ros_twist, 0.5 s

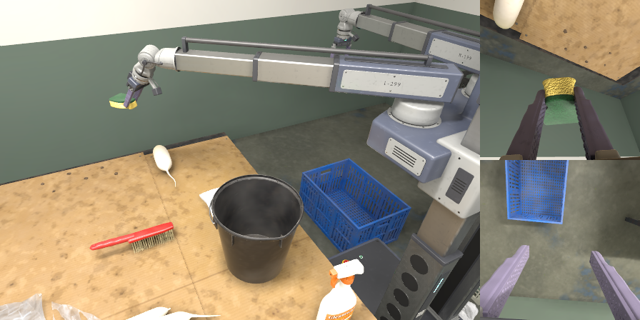R 793 -170 1117, 0 0 -100, 0 100 0, 80. L 687 916 1159, 46 34 -82, -60 80 0, 34. Camera -510 1008 1705, 73 -34 -59, -42 -91 0

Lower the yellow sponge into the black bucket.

right_twist: {linear: {x: 0.001, y: 0.001, z: 0.000}, angular: {x: 0.00, y: 0.00, z: 0.00}}
right_gripper: {position: 0.080}
left_twist: {linear: {x: -0.095, y: -0.001, z: -0.011}, angular: {x: -0.01, y: 0.10, z: 0.02}}
left_gripper: {position: 0.032}
